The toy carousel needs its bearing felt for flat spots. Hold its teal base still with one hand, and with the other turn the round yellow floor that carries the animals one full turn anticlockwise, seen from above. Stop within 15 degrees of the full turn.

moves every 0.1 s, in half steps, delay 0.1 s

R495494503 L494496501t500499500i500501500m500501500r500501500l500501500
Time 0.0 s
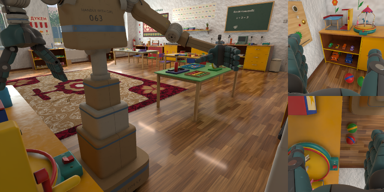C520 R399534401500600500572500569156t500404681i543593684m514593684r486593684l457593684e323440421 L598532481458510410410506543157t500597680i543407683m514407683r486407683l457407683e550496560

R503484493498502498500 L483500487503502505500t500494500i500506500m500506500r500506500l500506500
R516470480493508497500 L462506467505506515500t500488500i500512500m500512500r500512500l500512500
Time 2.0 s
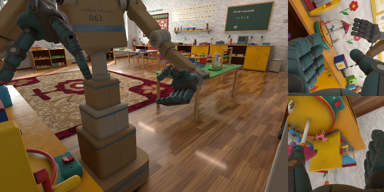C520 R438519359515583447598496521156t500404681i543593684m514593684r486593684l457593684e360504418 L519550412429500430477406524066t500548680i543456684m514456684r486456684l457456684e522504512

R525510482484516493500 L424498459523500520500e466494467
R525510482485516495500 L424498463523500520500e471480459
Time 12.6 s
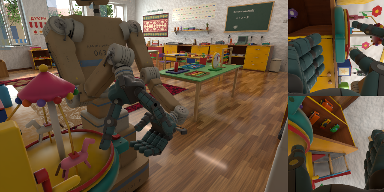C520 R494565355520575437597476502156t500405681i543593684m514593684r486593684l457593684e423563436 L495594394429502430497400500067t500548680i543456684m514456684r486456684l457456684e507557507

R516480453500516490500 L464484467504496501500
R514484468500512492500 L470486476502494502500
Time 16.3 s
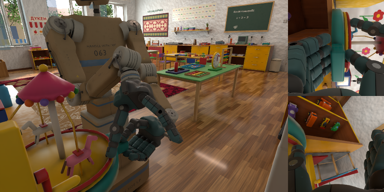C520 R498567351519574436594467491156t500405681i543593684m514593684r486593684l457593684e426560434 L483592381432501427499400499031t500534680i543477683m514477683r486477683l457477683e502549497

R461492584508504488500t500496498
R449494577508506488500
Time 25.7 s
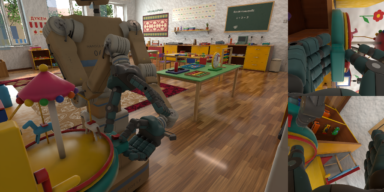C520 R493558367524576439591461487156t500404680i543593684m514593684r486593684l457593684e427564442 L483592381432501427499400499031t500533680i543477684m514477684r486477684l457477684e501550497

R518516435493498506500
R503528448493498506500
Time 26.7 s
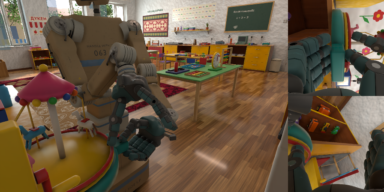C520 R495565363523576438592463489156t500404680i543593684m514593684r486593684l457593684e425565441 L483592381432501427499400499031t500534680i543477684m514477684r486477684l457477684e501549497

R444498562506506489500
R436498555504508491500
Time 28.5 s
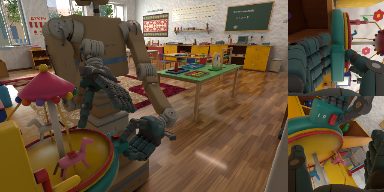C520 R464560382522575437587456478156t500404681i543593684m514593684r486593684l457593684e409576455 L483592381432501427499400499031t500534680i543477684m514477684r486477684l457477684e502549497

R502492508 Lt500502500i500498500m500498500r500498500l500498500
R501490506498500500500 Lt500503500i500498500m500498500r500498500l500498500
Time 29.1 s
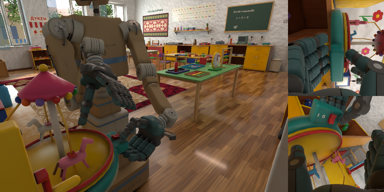C520 R464559383522574436587455478156t500404681i543593684m514593684r486593684l457593684e411576457 L483592381432501426500400499045t500539680i543468684m514468684r486468684l457468684e501549497

R500490508498500500500 L507494515t500521500i500481500m500481500r500481500l500481500
R501490506 L516492525498500500500t500521500i500482500m500482500r500482500l500482500
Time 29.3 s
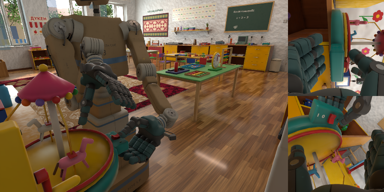C520 R464558384523574436587455478156t500404681i543593684m514593684r486593684l457593684e412576458 L483592381432501426500400499067t500548680i543456683m514456683r486456683l457456683e501549497

R501492506 L529494537t500521500i500482500m500482500r500482500l500482500
R508492507 L539494545t500521500i500482500m500482500r500482500l500482500
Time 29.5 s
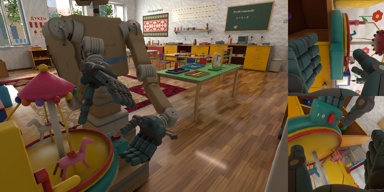C520 R464557384522573436587455479156t500404681i543593684m514593684r486593684l457593684e413576459 L485592383432500426500400499089t500559681i543445683m514445683r486445683l457445683e501552500

R541496507504496491500 L545496547t500521500i500483500m500483500r500483500l500483500
R577500508511494483500 L545496545t500519500i500486500m500486500r500486500l500486500
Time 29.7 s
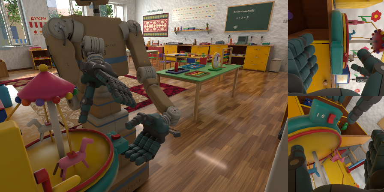C520 R465557385523573436587455479156t500404681i543593684m514593684r486593684l457593684e414575459 L490592387432500426500400500111t500571681i543434684m514434684r486434684l457434684e502556504

R598506509517494482500 L547496545498502502500t500518500i500483500m500483500r500483500l500483500
R605512510521494483500 L550498550i500487501m500487501r500487501l500487501
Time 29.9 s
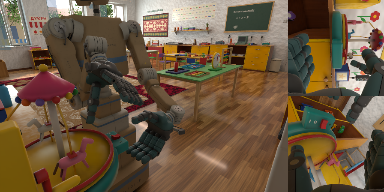C520 R473557385528574439584450479156t500403681i543593684m514593684r486593684l457593684e417574458 L495592392432501426500400499132t500582681i543424684m514424684r486424684l457424684e504559508

R598530507519494486500 L555498553496502501500t500506500i500491501m500491501r500491501l500491501
R585544504517494486500 L552496552t500505499i500493500m500493500r500493500l500493500
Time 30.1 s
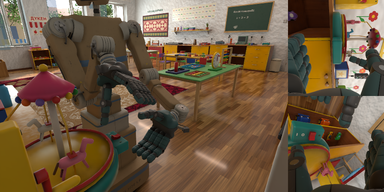C520 R485559386534577446582447476156t500403681i543593684m514593684r486593684l457593684e422572456 L501592397432500427501400500152t500592681i543414684m514414684r486414684l457414684e506560512

R559552499512496489500 L542494544i500495499m500495499r500495499l500495499
R534552495507496494500 L530496534
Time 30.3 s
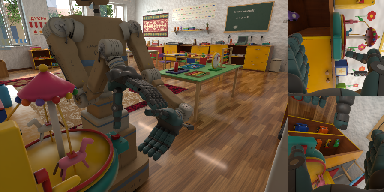C520 R494564386538579452580445474156t500404681i543593684m514593684r486593684l457593684e424571455 L507592402432499427500400501157t500594681i543410684m514410684r486410684l457410684e509561515

R518544496 L519496522
R507530496 L509494514
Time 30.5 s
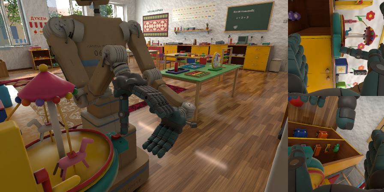C520 R499570385540580454579445473156t500404681i543593684m514593684r486593684l457593684e423571456 L511593406431499427500400501157t500596680i543407684m514407684r486407684l457407684e511562518

R502516500500500498500 L504494509
hold
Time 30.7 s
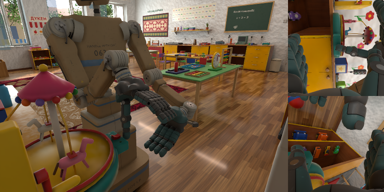C520 R500574385540580455579445473156t500404681i543593684m514593684r486593684l457593684e423572457 L512592407431499427501400501157t500597680i543407683m514407683r486407683l457407683e512562518

hold
hold
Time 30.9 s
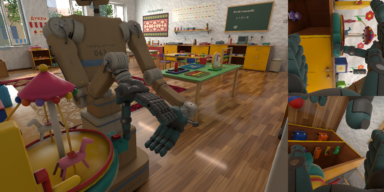C520 R500575385541579455579444473156t500404681i543593684m514593684r486593684l457593684e422572457 L512592408431499427501400501157t500597680i543407683m514407683r486407683l457407683e512562519

R487496488
R474496477498502500500
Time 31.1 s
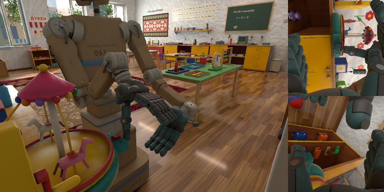C520 R500575385541579455578444473156t500404681i543593684m514593684r486593684l457593684e422572457 L512592408431499427501400501157t500597680i543407683m514407683r486407683l457407683e512562519

R470498474496502501500
R465498471497502503500
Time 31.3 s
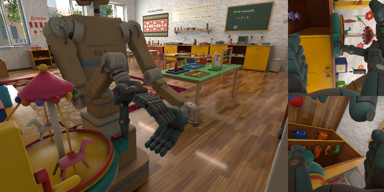C520 R498575382541579454578444473156t500404681i543593684m514593684r486593684l457593684e419572454 L512592408431499427501400501157t500597680i543407683m514407683r486407683l457407683e512562519

R455498461495502505500t500499499
R444500449493502506500
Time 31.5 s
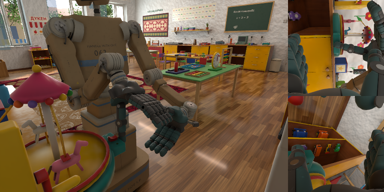C520 R495575380540579453578444472156t500405681i543593684m514593684r486593684l457593684e416573451 L513592408431499427501400501157t500597680i543407683m514407683r486407683l457407683e512562519

R439500446493500506500
R437500444493500508500t500497498
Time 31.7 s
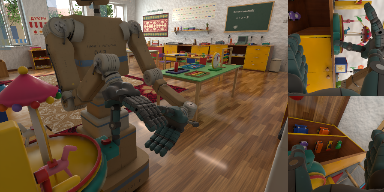C520 R489575374538578451578444472156t500406681i543593684m514593684r486593684l457593684e410572446 L512592408431499427501400501157t500597680i543407683m514407683r486407683l457407683e512562518

R439498444492502508500
R441500447492502508500t500496498
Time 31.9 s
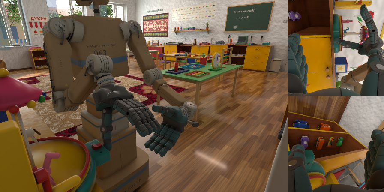C520 R483575368537578450579445473156t500406681i543593684m514593684r486593684l457593684e402571440 L512592408431499427501400501157t500597680i543407683m514407683r486407683l457407683e512562518

R449500456t500496498
R457498464495500505500
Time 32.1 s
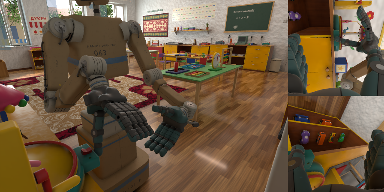C520 R477576362534578447580446473156t500405681i543593684m514593684r486593684l457593684e396569435 L512592408431499427501400501157t500597680i543407683m514407683r486407683l457407683e512562519

R468496474
R478496482497500505500t500497499
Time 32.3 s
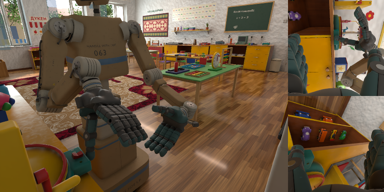C520 R472576358533578447580447473156t500404680i543593684m514593684r486593684l457593684e390568432 L512592408431499427501400501157t500597680i543407683m514407683r486407683l457407683e512562519

R488496490t500497499
hold
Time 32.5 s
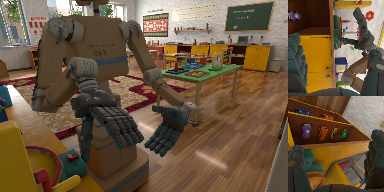C520 R470576356533578446581447473156t500403680i543593684m514593684r486593684l457593684e388567430 L512592408431499427501400501157t500597680i543407683m514407683r486407683l457407683e512562519

hold
hold
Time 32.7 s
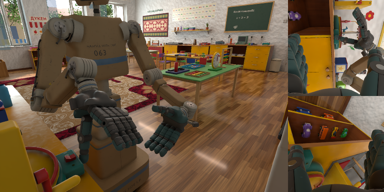C520 R470576356532578446581448473156t500402680i543593684m514593684r486593684l457593684e387566430 L512592408431499427501400501157t500597680i543407683m514407683r486407683l457407683e512562519

hold
R506494509t500501500
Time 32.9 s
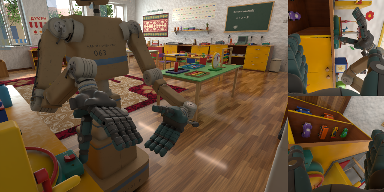C520 R470576356532578446581448473156t500402679i543593684m514593684r486593684l457593684e388566430 L512592408431499427501400501157t500597680i543407683m514407683r486407683l457407683e512562519

R518488517500500498500
R537474531
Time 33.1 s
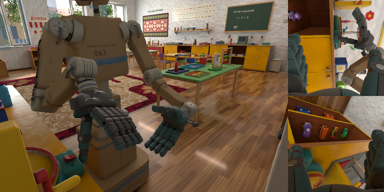C520 R470576356532578446581448473156t500402679i543593684m514593684r486593684l457593684e388567430 L512592408431499427501400501157t500597680i543407683m514407683r486407683l457407683e512562519

R553462544t500501501
R561454552
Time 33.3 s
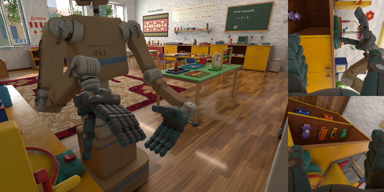C520 R474574359533577446580447473156t500403680i543593684m514593684r486593684l457593684e393568432 L512592408431499427501400501157t500597680i543407683m514407683r486407683l457407683e512562519

R558452551
R548460543
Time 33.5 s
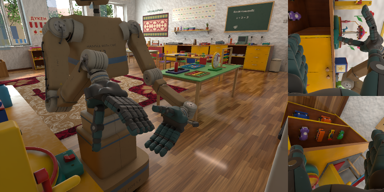C520 R480569364533577446581447473156t500402680i543593684m514593684r486593684l457593684e403569435 L512592408431499427501400501157t500597680i543407683m514407683r486407683l457407683e512562519

R538470533
R521484520
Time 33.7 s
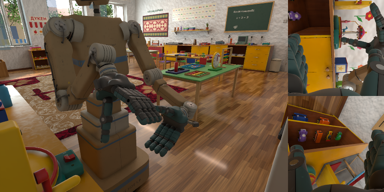C520 R486565369532577445581447473156t500403680i543593684m514593684r486593684l457593684e412569439 L512592408431499427501400501157t500597680i543407683m514407683r486407683l457407683e512562519

hold
hold
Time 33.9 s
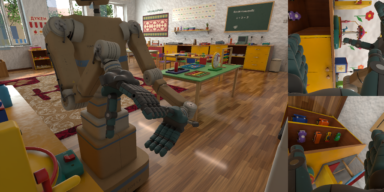C520 R489563371532577445581447473156t500403680i543593684m514593684r486593684l457593684e416568441 L512592408431499427501400501157t500597680i543407683m514407683r486407683l457407683e512562518

hold
hold
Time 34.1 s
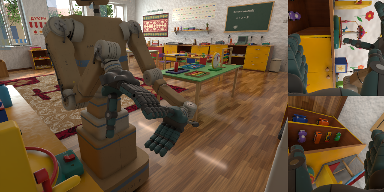C520 R489563371532577446581447473156t500403680i543593684m514593684r486593684l457593684e416568441 L512592408431499427501400501157t500597680i543407683m514407683r486407683l457407683e512562519

hold
hold
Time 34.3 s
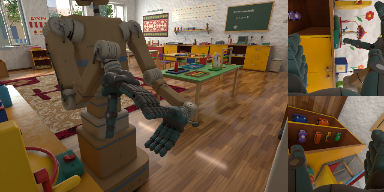C520 R489563371532577446581447473156t500403680i543593684m514593684r486593684l457593684e416568441 L512592408431499427501400501157t500597680i543407683m514407683r486407683l457407683e512562519

hold
hold
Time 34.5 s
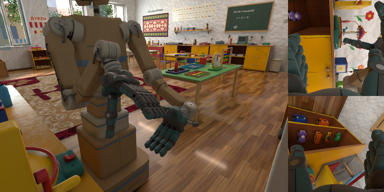C520 R489563371533577446581447473156t500403680i543593684m514593684r486593684l457593684e416568441 L512592408431499427501400501157t500597680i543407683m514407683r486407683l457407683e512562519

hold
hold
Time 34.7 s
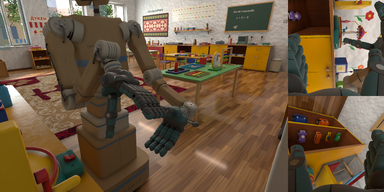C520 R489563371533577446581447473156t500403680i543593684m514593684r486593684l457593684e416568441 L512592408431499427501400501157t500597680i543407683m514407683r486407683l457407683e512562519

hold
hold
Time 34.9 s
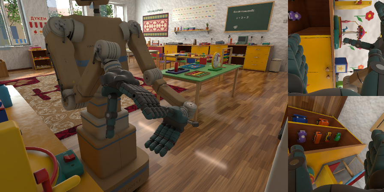C520 R489563371533577446581447473156t500403680i543593684m514593684r486593684l457593684e416568441 L512592408431499427501400501157t500597680i543407683m514407683r486407683l457407683e512562519

done
